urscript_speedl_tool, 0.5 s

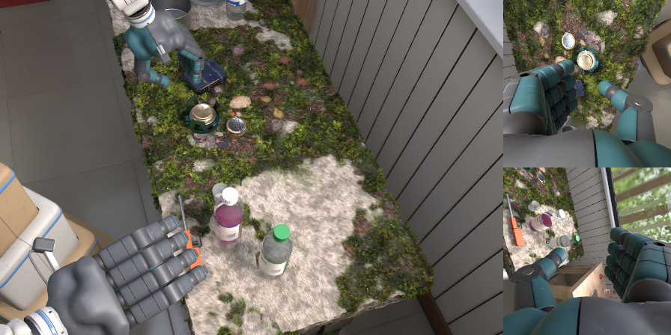R -89 729 271, 69 34 64, 49 -87 -7, 79, tips 0 -54 181, 43 51 184, 14 51 184, -14 51 184, -43 51 184. L -126 890 809, 31 95 6, -85 30 -44, 44, tips 0 36 181, 43 -33 183, 14 -33 183, -14 -33 183, -43 -33 183. Camera 1094, 6 85 52, 100 -7 0

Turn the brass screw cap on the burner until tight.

speedl(in_tool([-0.001, 0.000, 0.003, 0.00, 0.00, 0.00]), a=5) # right
rq_move(124) # right
set_thumb([0.000, 0.000, 0.000]) # right
set_index([0.000, 0.000, 0.000]) # right
set_middle([0.000, 0.000, 0.000]) # right
set_ring([0.000, 0.000, 0.000]) # right
set_little([0.000, 0.000, 0.000]) # right
speedl(in_tool([-0.003, 0.009, -0.021, 0.06, 0.02, 0.00]), a=5) # left
rq_move(184) # left
set_thumb([0.000, 0.000, 0.000]) # left
set_index([0.000, 0.000, 0.000]) # left
set_middle([0.000, 0.000, 0.000]) # left
set_ring([0.000, 0.000, 0.000]) # left
set_little([0.000, 0.000, 0.000]) # left
